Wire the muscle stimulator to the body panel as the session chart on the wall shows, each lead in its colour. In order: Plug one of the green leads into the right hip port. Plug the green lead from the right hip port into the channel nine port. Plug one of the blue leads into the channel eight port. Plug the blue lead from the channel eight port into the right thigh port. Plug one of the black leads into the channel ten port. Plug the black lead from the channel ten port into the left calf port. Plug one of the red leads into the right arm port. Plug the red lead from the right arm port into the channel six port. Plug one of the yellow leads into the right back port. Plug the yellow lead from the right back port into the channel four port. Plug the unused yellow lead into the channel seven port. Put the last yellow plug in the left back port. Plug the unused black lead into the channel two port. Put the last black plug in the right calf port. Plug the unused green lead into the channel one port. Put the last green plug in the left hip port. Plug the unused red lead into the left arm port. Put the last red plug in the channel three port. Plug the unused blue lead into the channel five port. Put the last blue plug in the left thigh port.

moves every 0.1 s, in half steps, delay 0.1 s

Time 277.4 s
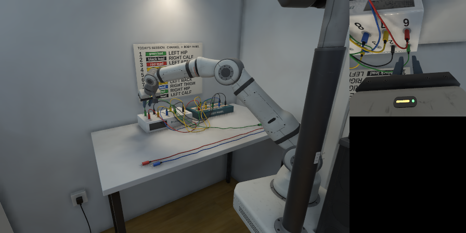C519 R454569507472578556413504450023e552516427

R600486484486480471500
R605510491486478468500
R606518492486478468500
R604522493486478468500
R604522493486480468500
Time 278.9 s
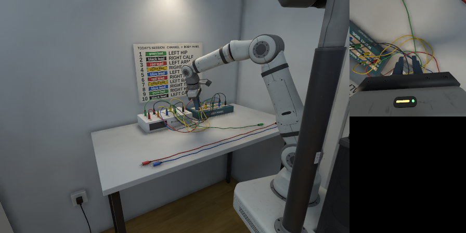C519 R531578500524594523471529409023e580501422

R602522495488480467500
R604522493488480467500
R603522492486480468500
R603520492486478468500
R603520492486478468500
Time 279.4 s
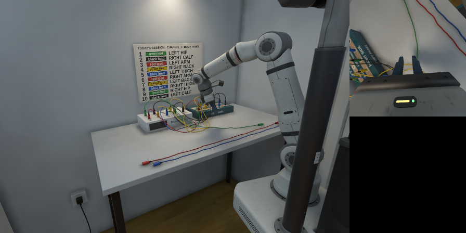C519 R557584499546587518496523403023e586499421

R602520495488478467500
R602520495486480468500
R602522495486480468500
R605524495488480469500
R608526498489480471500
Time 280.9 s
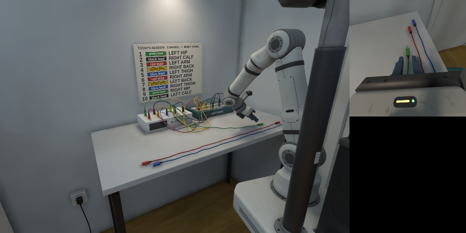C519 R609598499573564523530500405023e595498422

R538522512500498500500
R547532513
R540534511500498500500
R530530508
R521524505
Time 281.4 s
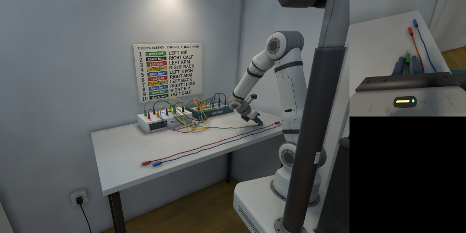C519 R618605501573564523531500405023e596499427

hold
R503504500
hold
R500500500500500500478
hold
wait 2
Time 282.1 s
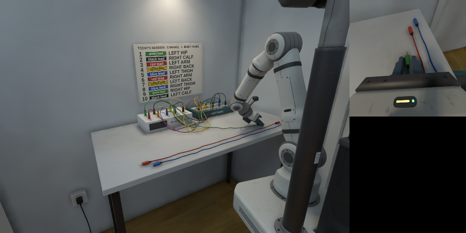C519 R619606502573564524531500405017e596500428

hold
hold
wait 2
R485484513
R468464528501502504500
R453444544505510514500
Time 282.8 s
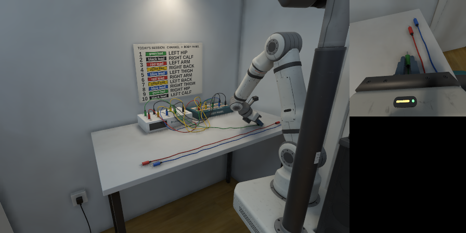C519 R617604503573564524531500405013e596499428

R446436552511516522500
R447436553513520528500
R452442550512520531500
R458446548514522532500
R458448548514522532500
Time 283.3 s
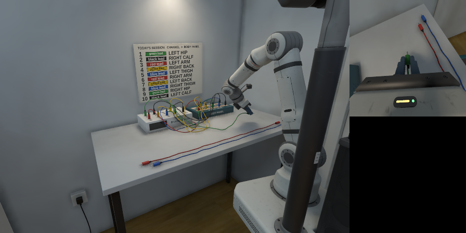C519 R605589515561577520515514402013e596499427

R459448549514522532500
R459450549515522531500
R459452549515522531500
R459454549514522532500
R459458552515522534500
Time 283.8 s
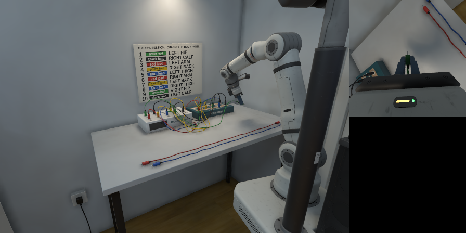C519 R594577528542589520490526404013e596500431

R457462553514522532500
R455468553514522532500
R455472553514522532500
R454476556516522533500
R454480556516522533500
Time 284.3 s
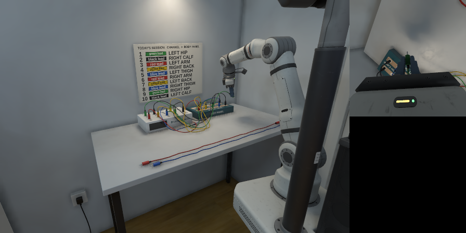C519 R582568542518595525461530413013e596504438

R453486554514524532500
R453490554514522532500
R453492554514522532500
R455494553515522531500
R453496551514522532500
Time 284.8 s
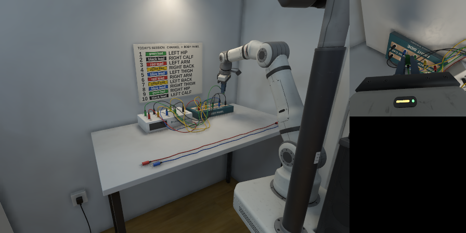C519 R570565556497594535437526427013e595508445

R452498553515522534500
R455496553515522534500
R453498551515522531500
R453498551515522531500
R455508550515522534500
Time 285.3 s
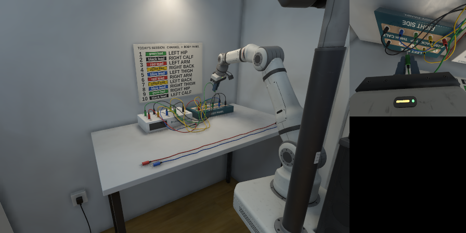C519 R559565568482587547420515441013e593512451

R459534545514522532500
R466562538513520528500
R479586523509514519500
R493590508505506511500
R502574499502502503500
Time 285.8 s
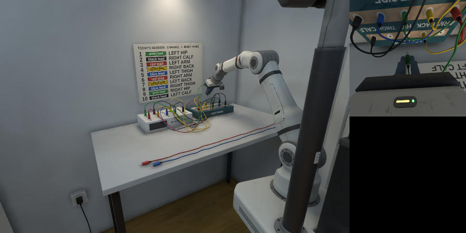C519 R551580577471576558410500456013e592515455

R502552499
R502528499
R499514498
hold
hold
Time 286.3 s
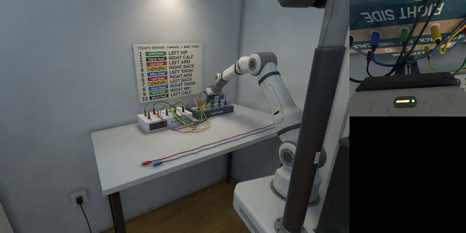C519 R551587577471576559410500456013e591516456

hold
R500506500
R499512498
R499514498
R500512500
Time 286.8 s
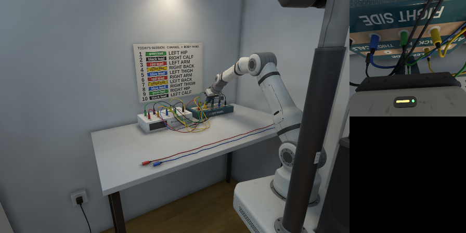C519 R551589577471576559410500456013e591517456

R500510500
R500512500
hold
hold
hold
R499516498
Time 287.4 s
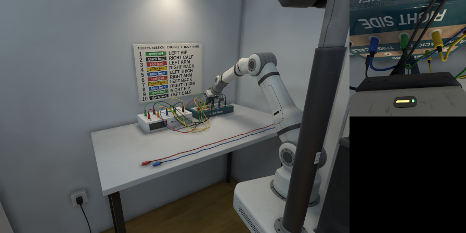C519 R551590577472575559410500456013e591517457

R499528498
R499534498
R499534498
R499534498
R499524498
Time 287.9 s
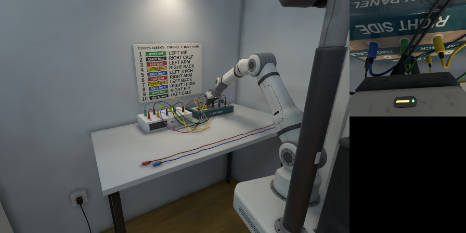C519 R551593577471574561410501456013e591517457

R499516498
R499508498
R499502498
R499498498
hold
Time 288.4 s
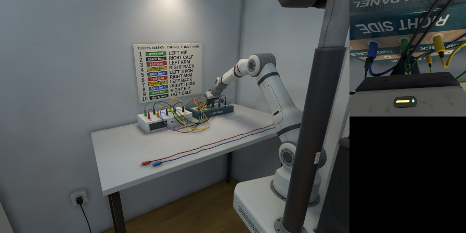C519 R551593577471576559410500456013e591517457

hold
hold
R500496497500500500510
hold
hold
R499498498
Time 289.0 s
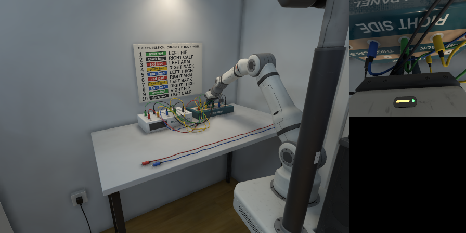C519 R551592577472576559410500456023e591517457

hold
hold
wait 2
R508480487
R514456472
R525430452499496496500
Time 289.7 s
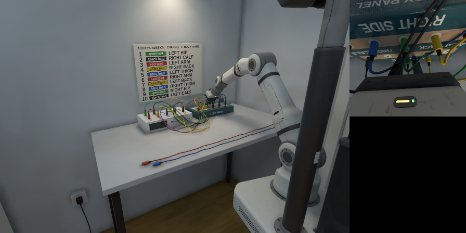C519 R552589574472576559410500456023e592515454

R529422442496492491500
R533428436493486483500
R536442437491482474500
R538460443489478468500
R538470447489476468500
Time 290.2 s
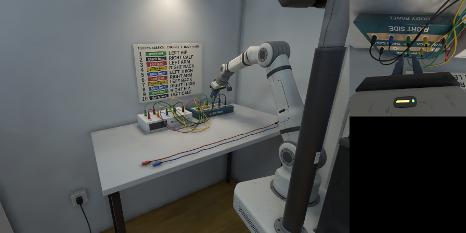C519 R560573559478583552417512445023e596505441

R539482449488476469500
R544490448488478469500
R545498450489478468500
R548504450489478468500
R547510453489476468500
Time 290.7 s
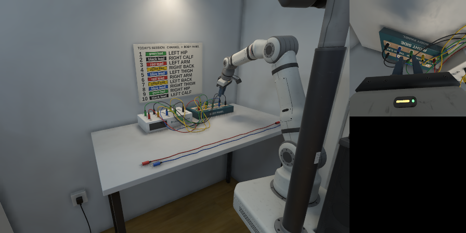C519 R571571547492591541435526429023e598502434

R550514453488478469500
R550518456488478469500
R550520456489478468500
R548520457489476468500
R548518457489478468500
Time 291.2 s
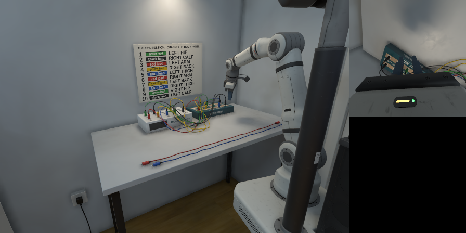C519 R584575536510594532459533415023e599499428

R550518456489478468500
R549520455489478468500
R549520455489478468500
R550520456489478468500
R550520456488478469500
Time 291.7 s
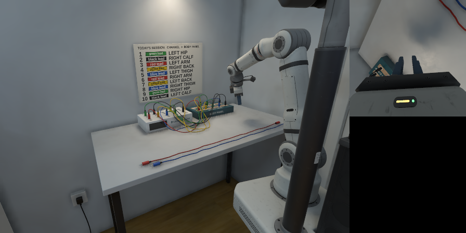C519 R598581524532591528489532406023e600497423

R550518456488478469500
R548520457489478468500
R547518456489476468500
R549520455489478468500
R550520456489478468500
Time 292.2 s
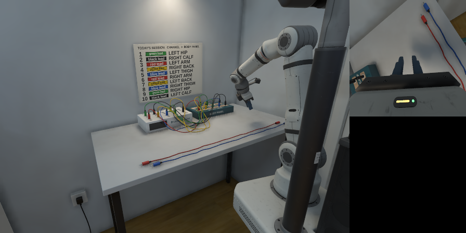C519 R609585514548583527513524404023e601496417

R551520458489478468500
R551520458489478468500
R552520459490478470500
R557524463489478471500
R569530469490480473500
